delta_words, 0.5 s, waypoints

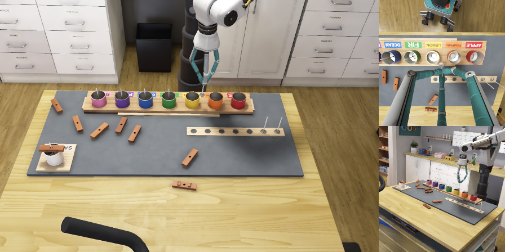R 78 795 981, 1 100 0, 88 -1 -48, 0, tips 0 -5 199, 5 3 200, -7 4 200. Base. Camera 1818, 2 72 69, 100 -3 0

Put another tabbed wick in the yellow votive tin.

R left 35 down 13 away 21 tipaway 0t500503499i496498499m503499500 B500500500
